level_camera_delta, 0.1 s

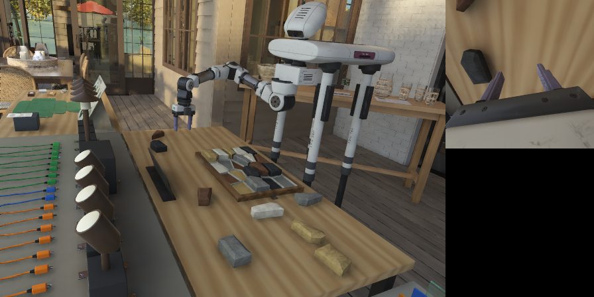R -169 471 1527, -3 100 -2, 78 4 62, 69. Base. Camera 564, 3 35 94, 100 -8 0

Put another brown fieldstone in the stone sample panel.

R444500537500542499500 B500500500
